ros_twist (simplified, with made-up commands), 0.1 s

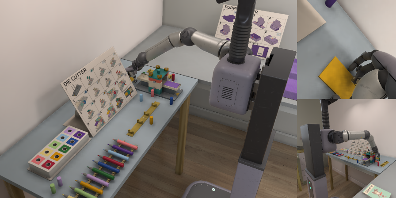R 676 -215 0, 0 0 -100, 99 -10 0, 34, tips 13 7 92, 12 71 93, 5 36 63, -8 34 55. Base. Camera -151 1112 1007, 38 -72 -59, -88 -47 0

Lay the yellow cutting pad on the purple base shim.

twist: {linear: {x: -0.001, y: 0.001, z: -0.007}, angular: {x: 0.00, y: 0.00, z: 0.00}}
gripper: {position: 0.026}
thumb: {thumb_x: 0.000, thumb_y: 0.000, thumb_z: 0.000}
index: {index_x: 0.000, index_y: 0.000, index_z: 0.000}
middle: {middle_x: 0.000, middle_y: 0.000, middle_z: 0.000}
ring: {ring_x: 0.000, ring_y: 0.000, ring_z: 0.000}
cmd_vel: {linear: {x: 0.000, y: 0.000}, angular: {z: 0.00}}
